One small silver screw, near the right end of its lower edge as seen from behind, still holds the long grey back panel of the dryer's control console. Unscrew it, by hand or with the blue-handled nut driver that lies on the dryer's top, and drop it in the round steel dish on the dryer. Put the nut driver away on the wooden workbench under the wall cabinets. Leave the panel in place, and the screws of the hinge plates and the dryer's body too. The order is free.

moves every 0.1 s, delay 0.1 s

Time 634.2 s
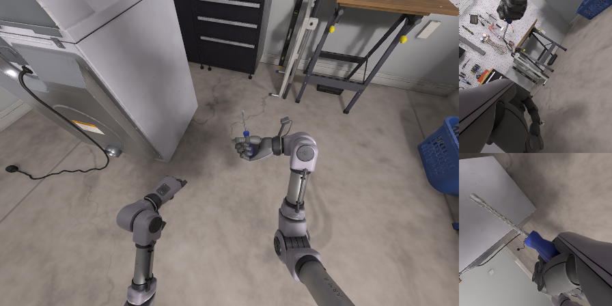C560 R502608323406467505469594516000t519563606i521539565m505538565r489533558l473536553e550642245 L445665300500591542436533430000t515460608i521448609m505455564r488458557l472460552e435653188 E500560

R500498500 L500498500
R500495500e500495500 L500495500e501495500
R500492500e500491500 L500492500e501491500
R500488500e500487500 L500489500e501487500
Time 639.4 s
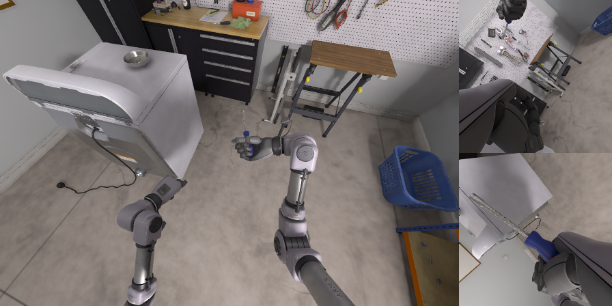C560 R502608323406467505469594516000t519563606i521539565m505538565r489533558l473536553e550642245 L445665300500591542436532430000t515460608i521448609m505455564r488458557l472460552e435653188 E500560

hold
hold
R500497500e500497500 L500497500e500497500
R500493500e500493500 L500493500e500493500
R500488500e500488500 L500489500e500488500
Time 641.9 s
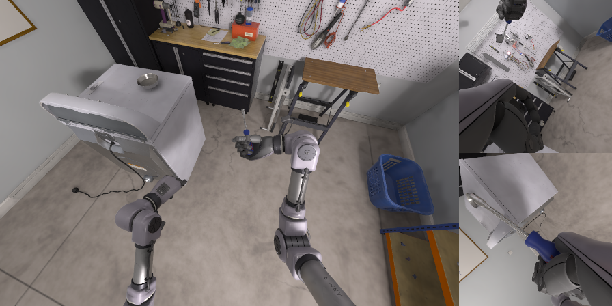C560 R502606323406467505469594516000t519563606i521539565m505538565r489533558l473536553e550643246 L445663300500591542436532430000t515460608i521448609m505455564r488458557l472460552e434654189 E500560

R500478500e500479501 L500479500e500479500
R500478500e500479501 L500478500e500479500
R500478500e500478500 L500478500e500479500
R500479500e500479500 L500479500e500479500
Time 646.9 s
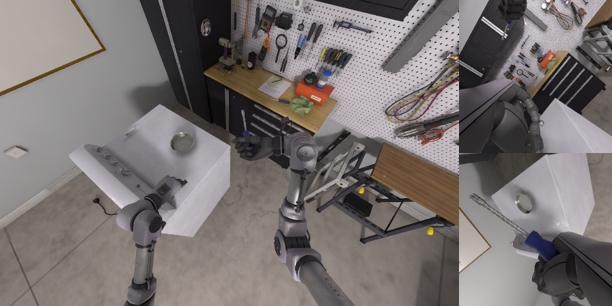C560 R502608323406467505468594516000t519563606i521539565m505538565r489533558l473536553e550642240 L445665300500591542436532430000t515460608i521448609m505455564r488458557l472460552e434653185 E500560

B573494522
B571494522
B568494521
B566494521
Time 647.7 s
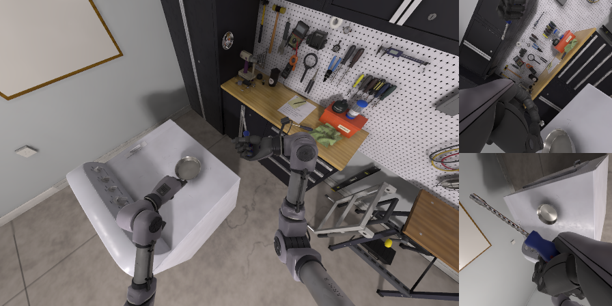C560 R502607323406467505468594516000t519563606i521539565m505538565r489533558l473536553e550642242 L445665300500591542436532430000t515460608i521448609m505455564r488458557l472460552e434653186 E500560

B552495516
B547496514
B544496513
B540496512
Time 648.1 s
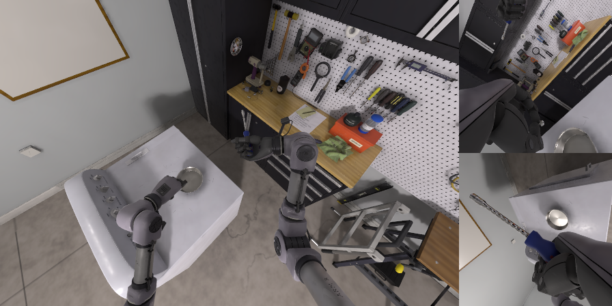C560 R502607323406467505468594516000t519563606i521539565m505538565r489533558l473536553e550642242 L445665300500591542436532430000t515460608i521448609m505455564r488458557l472460552e434653186 E500560

B536497511
B532497510
B527497509
B522498507
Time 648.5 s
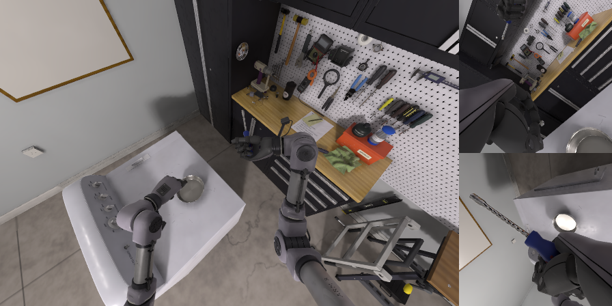C560 R502607323406467505468594516000t519563606i521539565m505538565r489533558l473536553e550642243 L445665300500591542436532430000t515460608i521448609m505455564r488458557l472460552e434653187 E500560

B518498506
B513499504
B508499503
hold
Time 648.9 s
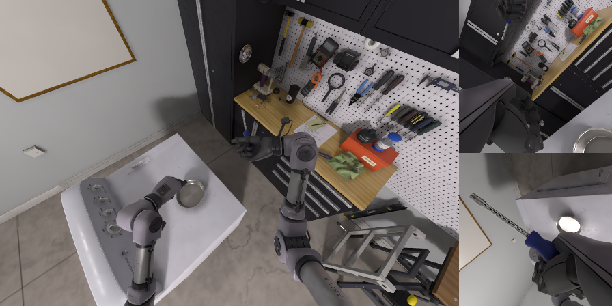C560 R502607323406467505469594516000t519563606i521539565m505538565r489533558l473536553e550642244 L445665300500591542436532430000t515460608i521448609m505455564r488458557l472460552e434653188 E500560

hold
hold
hold
hold
L500509502499500500500
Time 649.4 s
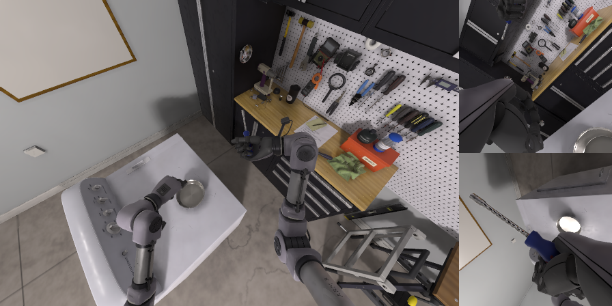C560 R502607323406467505469594516000t519563606i521539565m505538565r489533558l473536553e550642245 L445665300500591542436532430000t515460608i521448609m505455564r488458557l472460552e435653188 E500560

L501518505498500500500
L501527508497500500500
L501533510496500500500
L501539511496500500500
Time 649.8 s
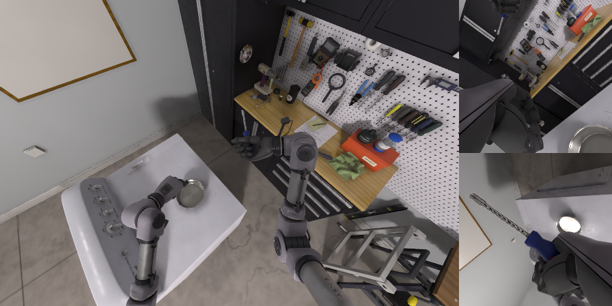C560 R502607323406467505469594516000t519563606i521539565m505538565r489533558l473536553e550642245 L445672302500592540436531430000t515460608i521448609m505455564r488458557l472460552e436653190 E500560

L502542512495500500500
L502543512495500500500
L502544512496500500500
L501544509497500500500
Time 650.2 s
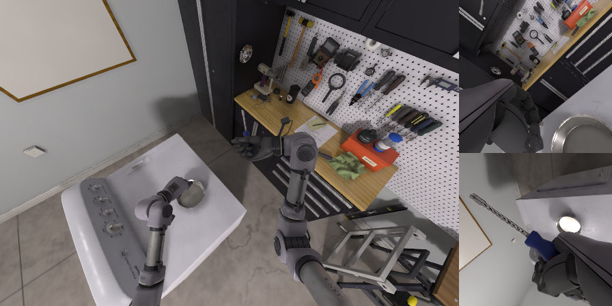C560 R502607323406467505469594516000t519563606i521539565m505538565r489533558l473536553e550642245 L446690307500594533436526428000t515460608i521448609m505455564r488458557l472460552e438654195 E500560

L501544507497500500500
L500541504
L500536502
L500529499
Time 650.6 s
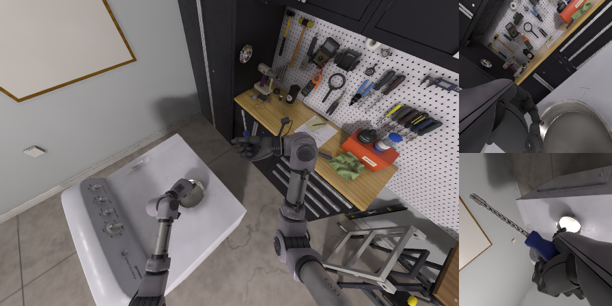C560 R502607323406467505469594516000t519563606i521539565m505538565r489533558l473536553e550642245 L446708310501596529436523427000t515460608i521448609m505455564r488458557l472460552e440654201 E500560

L500522499
L500516500
L500512501
L500509500
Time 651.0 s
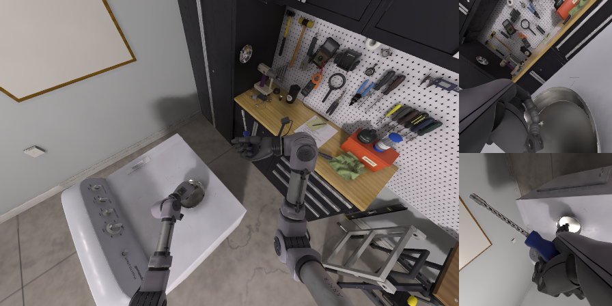C560 R502607323406467505469594516000t519563606i521539565m505538565r489533558l473536553e550642245 L446718310501596529436523427000t515460608i521448609m505455564r488458557l472460552e440654203 E500560

L500507500
hold
L500501500
hold
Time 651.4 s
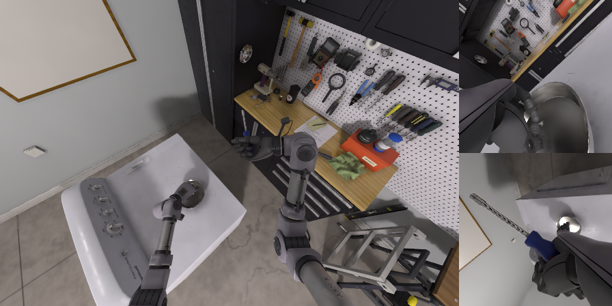C560 R502607323406467505469594516000t519563606i521539565m505538565r489533558l473536553e550642245 L446721310500596529436523427000t515460608i521448609m505455564r488458557l472460552e440654204 E500560

hold
Lt501499500i500502499
Lt499500500i500501500
Lt500501500i500499500
hold
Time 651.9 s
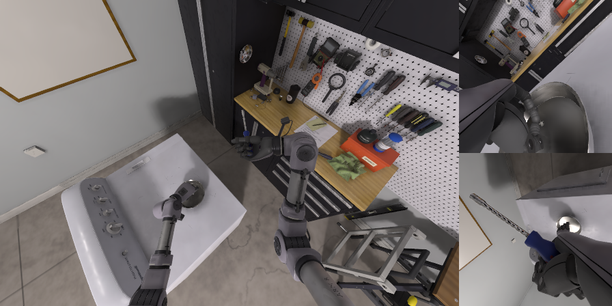C560 R502607323406467505469594516000t519563606i521539565m505538565r489533558l473536553e550642245 L446721310500596529436523427000t515461608i521448609m505455564r488458557l472460552e440654204 E500560

Lt500502500i500498500
Lt500505500i500494500m500501504r500501503l500501503
Lt500508500i501491500m500500506r500501505l500501504
Lt500511501i501489500m500500506r500501506l500502505
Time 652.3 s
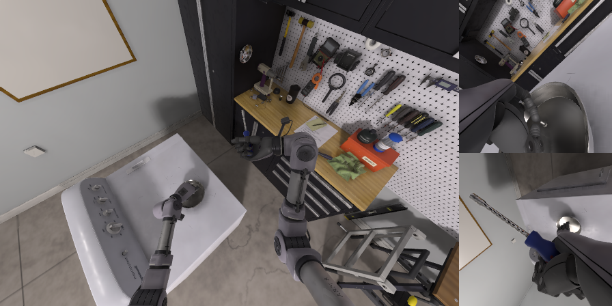C560 R502607323406467505469594516000t519563606i521539565m505538565r489533558l473536553e550642245 L446721310500596529436523427000t515464608i522444609m505456567r488459559l473461554e440654204 E500560

Lt500511502i501489501m500500505r500501505l500501504
Lt500507501m500501504
Lt500503499r500500502l500500502
Lr500500501
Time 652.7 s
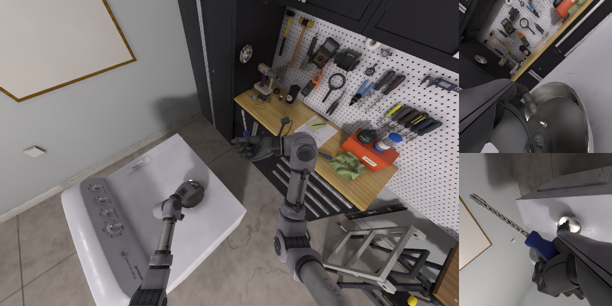C560 R502607323406467505469594516000t519563606i521539565m505538565r489533558l473536553e550642245 L446721310500596529436523427017t515476609i523431610m505457574r489460565l473462559e440654204 E500560

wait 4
L500496500
L500488500
L500479500
L500473500
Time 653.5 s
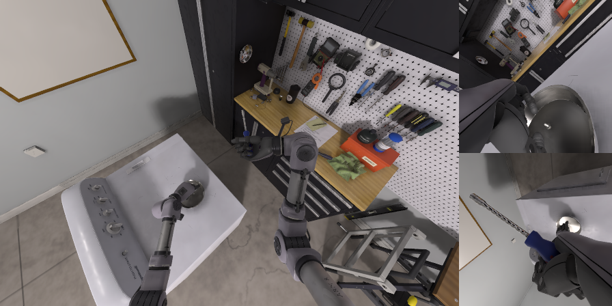C560 R502607323406467505469594516000t519563606i521539565m505538565r489533558l473536553e550642245 L446718310500596529436523427017t515476608i523431610m505457574r489460566l473462559e440654203 E500560

L500467500
L500462500
L500462500
L500464501
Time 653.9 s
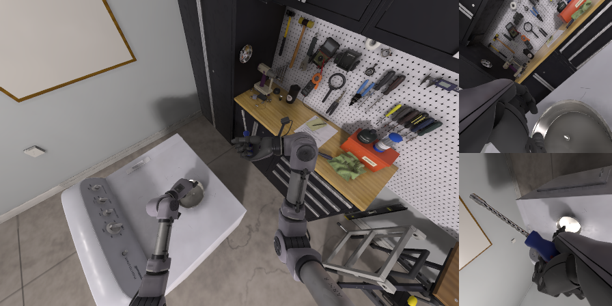C560 R502607323406467505469594516000t519563606i521539565m505538565r489533558l473536553e550642245 L446703310500596530436523427017t515476608i523431610m505457574r489460566l473462559e440654200 E500560

L500470501
L500475500
L500483500
hold
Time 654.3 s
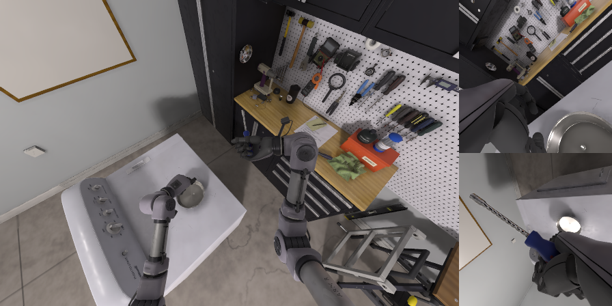C560 R502607323406467505469594516000t519563606i521539565m505538565r489533558l473536553e550642245 L446691310500596529436523427017t515476608i523431610m505457574r489460566l473462559e440654200 E500560

hold
L500500500
hold
Lt500501501i500499502m500500501
Lt500506508i501491510m500499512r500501505l500500501
Lt500518515i502478515m500488532r500499524l501503514
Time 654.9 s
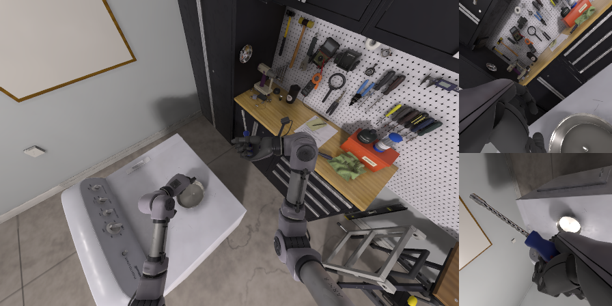C560 R502607323406467505469594516000t519563606i521539565m505538565r489533558l473536553e550642245 L446690310500596529436523427017t515476608i523431610m505457574r489460566l473462559e439654200 E500560

Lt500528513i502472511m500460546r499473550l499490538
Lt500528506i502478504m500441536r496446549l492457546
Lm500458516r495438526l487437527
Lt500508499i501494499m500477501r497465505l490452505
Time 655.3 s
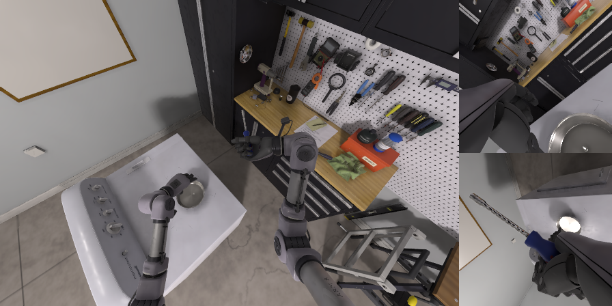C560 R502607323406467505469594516000t519563606i521539565m505538565r489533558l473536553e550642245 L446690310500596529436523427079t515504624i525400626m505420623r488435618l471450601e439654200 E500560

Lm500490499r498484498l495476494
Lm500493500r499493499l498491496
R500504500 L502499501500501499500t500497501i500504501m500507501r500502499l501504502
R500510499500499500500 L506498502501502496500t500493501i499507500m500513500r501508500l502509504
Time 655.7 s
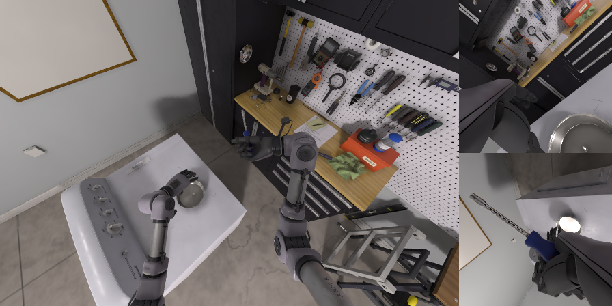C560 R502607323406467505469594516000t519563606i521539565m505538565r489533558l473536553e550642245 L446690310500596529436523427096t515512623i526396625m505395625r484396622l461400604e439654200 E500560

R500516497500498499500 L510496503503504494500t500490501i499509500r501511500
R500521496500498499500 L514495503504506491500t500490500i499508499m500509500r501511500l501506502
R499526496501497499500 L517494504505507489500t500490500i499508499m500509500r501511500l501507501
R499530496501497499500 L519494505505508487500t500490500i499509500m500506500r501511500l502508501
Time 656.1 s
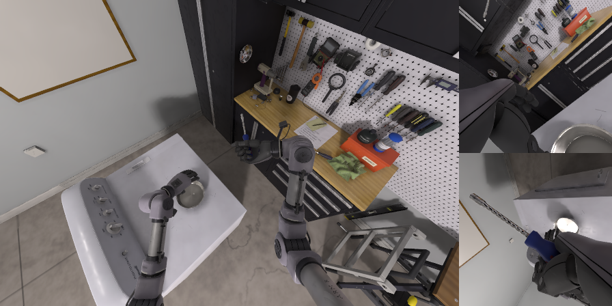C560 R502614322405468503469594515000t519563606i521539565m505538565r489533558l473536553e550644242 L451689311510594532434531431079t515502624i525407626m505408625r485407622l463410608e437654201 E500560

R499533496501497498500 L520493506505509486500t500494500i500505500m500505500r500505500
R499535496500496498500 L521492506506509486500t500495500i499506500m500504500r500503500
R499535495500496498500 L521492506506509486500t500495500
R500536495500496498500 L521492506506509486500t500498500i500501500m500501500
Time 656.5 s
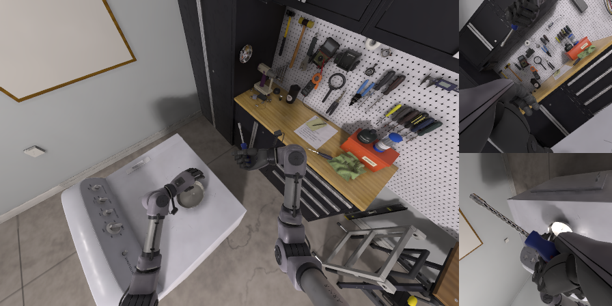C560 R502627320405470498470594515000t519563606i521539565m505538565r489533558l473536553e550646238 L460686313531587537434548443061t515492624i524415625m505416625r486417622l464417609e433654203 E500560

R499536495501496499500 L520493506506509486500t500492500i500504500m500503500r500501500
R499536495501496499500 L521493507506509486500t500498500i500501500m500501500
R499535495501496498500 L521493507505509486500t500494500i500504500m500502500
R499535495500497498500 L521493507505509486500t500502500i500499500m500499500
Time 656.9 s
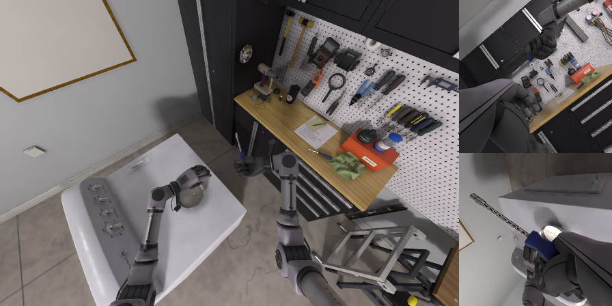C560 R501643318405471492470594514000t519563606i521539565m505538565r489533558l473536553e551647235 L470682316553576539438565456051t515486624i524420625m505419625r486418622l464417609e431653209 E500560

R499537495500496498500 L521493507506509486500
R499537494500496498500 L522493506506509486500
R500535495501496498500 L522493507505509486500
R499534495501497498500 L522494507505510486500
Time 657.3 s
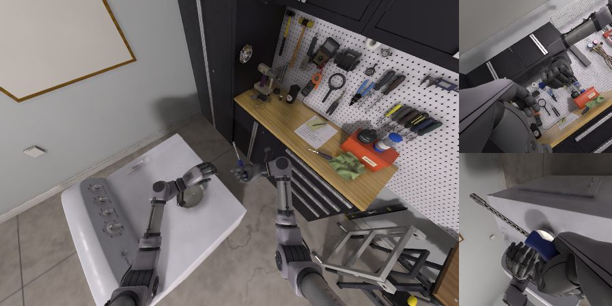C560 R501658315405473486471595513000t519563606i521539565m505538565r489533558l473536553e551647235 L479679319571560536448580470053t515487624i524419625m505418625r486418622l464417609e432652218 E500560

R499531496501497498500 L521494507505509487500
R499528496500497498500 L520494506505508488500
R500523497500498499500 L516495505504507490500
R499519498500498499500 L513496504503505492500
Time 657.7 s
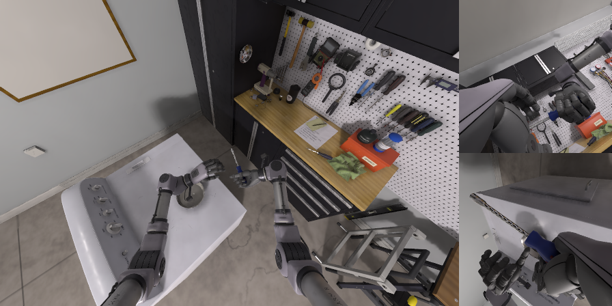C560 R501671313405475481473595512000t519563606i521539565m505538565r489533558l473536553e550647236 L489676321585542530461590482054t515488624i524419625m505418625r486418622l464417609e436649231 E500560

R500513499 L509497503502504495500
R500506499 L504500501501502498500
hold
hold
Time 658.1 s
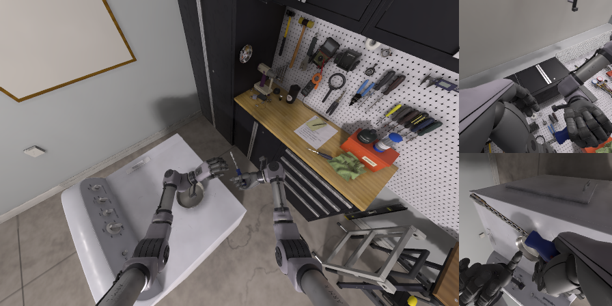C560 R501677312405476479473596512000t519563606i521539565m505538565r489533558l473536553e550646237 L493674323590534527468594487054t515488624i524419625m505418625r486418622l464417609e438646238 E500560

hold
B502500498
B509501493
B518502485
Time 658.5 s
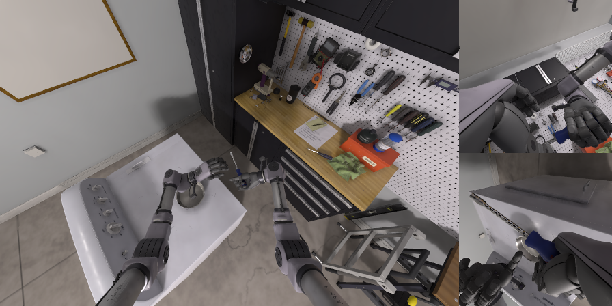C560 R501677312405476479473596512000t519563606i521539565m505538565r489533558l473536553e550646237 L493674322590534527468594487054t515488624i524419625m505418625r486418622l464417609e438646238 E500560

B529503475
B539504467
B547505461
L500499501 B555505455
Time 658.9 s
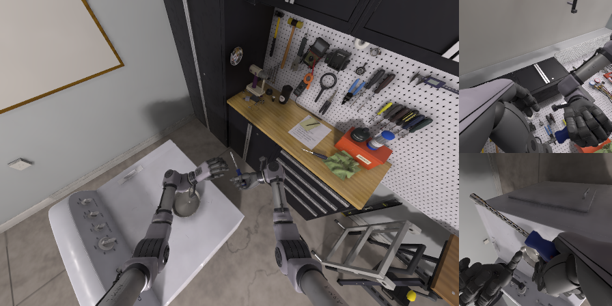C560 R501677312405476480473596512000t519563606i521539565m505538565r489533558l473536553e550646237 L493674322590534527468594487054t515488624i524419625m505418625r486418622l464417609e438646238 E500560

B560505450
B565505446
B568506443
B569506442
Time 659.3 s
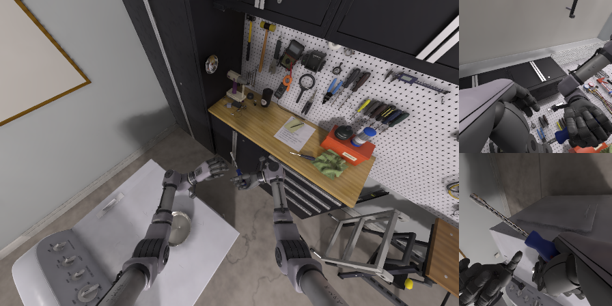C560 R501677312405476480473596512000t519563606i521539565m505538565r489533558l473536553e550646237 L493674322590534527468594487054t515488624i524419625m505418625r486418622l464417609e438646238 E500560

B570505441
B569505442
B566505444
B563505447
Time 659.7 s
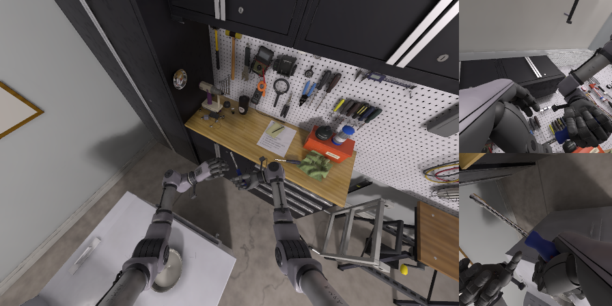C560 R501677312405476480473596512000t519563606i521539565m505538565r489533558l473536553e550646237 L493674323590534527468594487054t515488624i524419625m505418625r486418622l464417609e438646238 E500560

B557505452
B550505458
B542504465
B533503472
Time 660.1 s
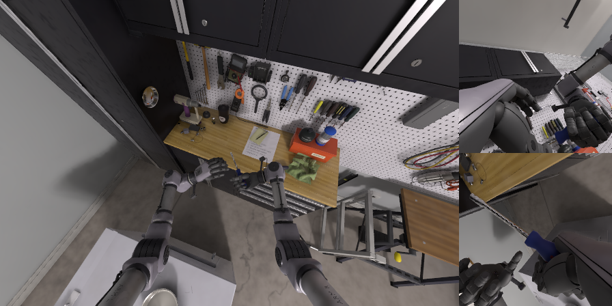C560 R501677312405476479473596512000t519563606i521539565m505538565r489533558l473536553e550646237 L493674323590534527468594487054t515488624i524419625m505418625r486418622l464417609e438646238 E500560

B523503480
B513502489
B505502495
B504506493
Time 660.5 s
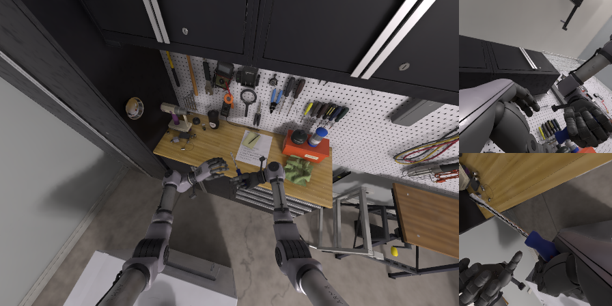C560 R501677312405476479473596512000t519563606i521539565m505538565r489533558l473536553e550646237 L493674323590534527468594487054t515488624i524419625m505418625r486418622l464417609e438646238 E500560

B508515485
B513525475
B518534466
B524542458
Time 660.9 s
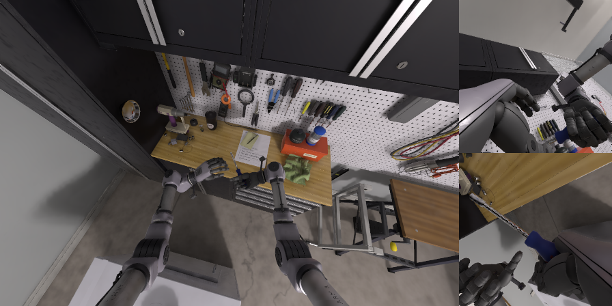C560 R501677312405476480473596512000t519563606i521539565m505538565r489533558l473536553e550646237 L493674322590534527468594487054t515488624i524419625m505418625r486418622l464417609e438646238 E500560

B528548452
B531553446
B532556442
B534558439
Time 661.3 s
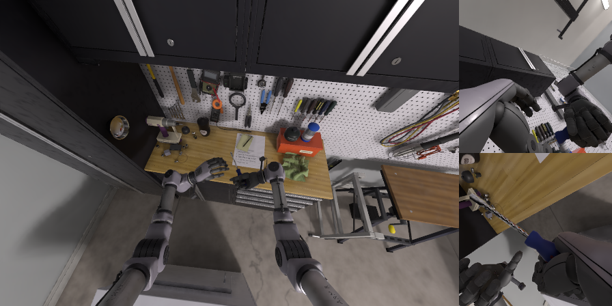C560 R501677312405476480473596512000t519563606i521539565m505538565r489533558l473536553e550646237 L493674322590534527468594487054t515488624i524419625m505418625r486418622l464417609e438646238 E500560

B536561437
B536560437
B534558440
B532555443
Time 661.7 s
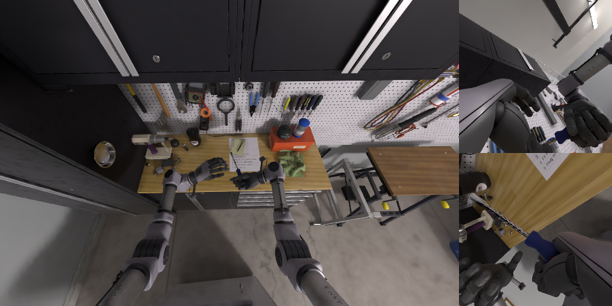C560 R500677312405476480473596512000t519563606i521539565m505538565r489533558l473536553e550646237 L493674323590534527468594487054t515488624i524419625m505418625r486418622l464417609e438646238 E500560

B530552446
B526546453
B521539460
B517531468
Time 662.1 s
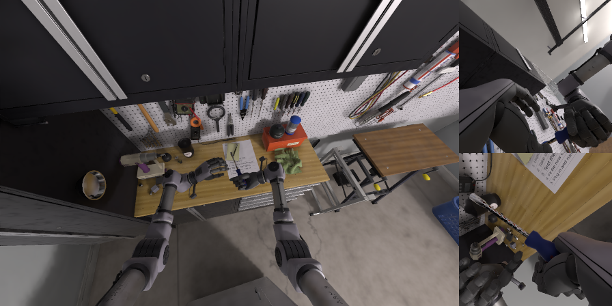C560 R500677312405476480473596512000t519563606i521539565m505538565r489533558l473536553e550646237 L493674323590534527468594487054t515488624i524419625m505418625r486418622l464417609e438646238 E500560

B512522477
B507514486
hold
hold
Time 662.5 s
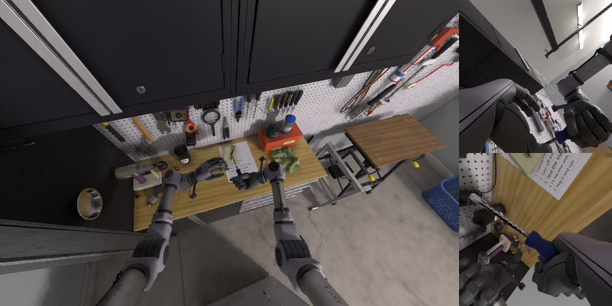C560 R501677312405476479473596512000t519563606i521539565m505538565r489533558l473536553e550646237 L493674323590534527468594487054t515488624i524419625m505418625r486418622l464417609e438646238 E500560

hold
hold
hold
hold
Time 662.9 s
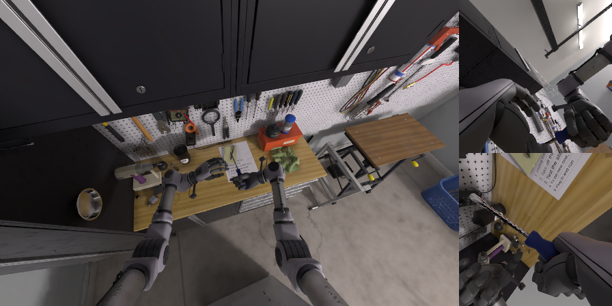C560 R501677312405476479473596512000t519563606i521539565m505538565r489533558l473536553e550646237 L493674322590534527468594487054t515488624i524419625m505418625r486418622l464417609e438646238 E500560

R499497500499499499500 L505500500t500497500i500502500m500503500r500502500l500502500
R497494499497498499500 L510501500t500495500i500505500m500505500r500505500l501504500
R497492499496498499500 L515501501500501500500t500495500m500505500l501504500
R497493499496498498500 L518501501t500499500i500501500m500501500r500504500l501505500
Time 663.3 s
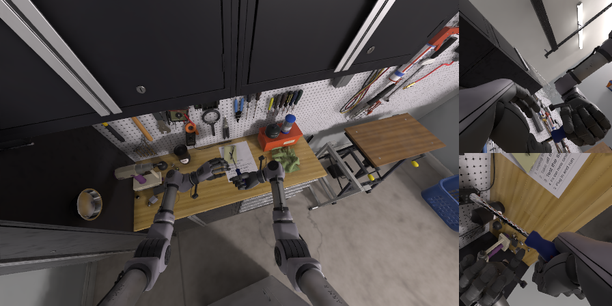C560 R500676312405476479474596508000t519563606i521539565m505538565r489533558l473536553e550646238 L496674322590534527468594487047t515484624i523422625m505422625r486421622l465420609e439646238 E500560

R497493499497498498500 L519502502500501500500t500494500i500503500m500501500
R497493499497498499500 L519503502t500499500i500501500m500502500l500501500
L516504502t500498500i500502500m500502500l500501500
R499498500 L514505501t500501500
